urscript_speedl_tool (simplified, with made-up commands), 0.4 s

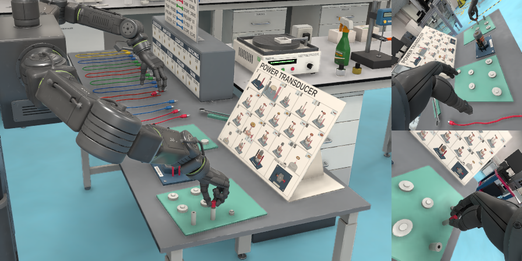R 57 693 1094, 0 100 0, 90 0 43, 5, tips 13 31 105, 20 48 105, 6 49 106, -8 34 53, -18 33 48. L -141 569 1635, 0 100 0, -80 0 60, 76, tips 13 5 105, 20 -83 105, 5 -84 105, -8 -34 56, -17 -33 50. Base. Camera 753, 1 41 91, 100 -2 0

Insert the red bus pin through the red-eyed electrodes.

right: speedl(in_tool([0.002, 0.001, -0.118, 0.00, 0.00, 0.00]), a=5)
right: rq_move(255)
right: set_thumb([0.000, 0.000, 0.000])
right: set_index([0.000, 0.000, 0.000])
right: set_middle([0.000, 0.000, 0.000])
right: set_ring([0.000, 0.000, -0.005])
right: set_little([-0.001, 0.002, -0.007])
left: speedl(in_tool([0.000, 0.000, 0.000, 0.00, 0.00, 0.00]), a=5)
left: rq_move(16)
left: set_thumb([0.000, 0.000, 0.000])
left: set_index([0.000, 0.000, 0.000])
left: set_middle([0.000, 0.000, 0.000])
left: set_ring([0.000, 0.000, 0.000])
left: set_little([0.000, 0.000, 0.000])
set_base([0.000, 0.000, 0.000])
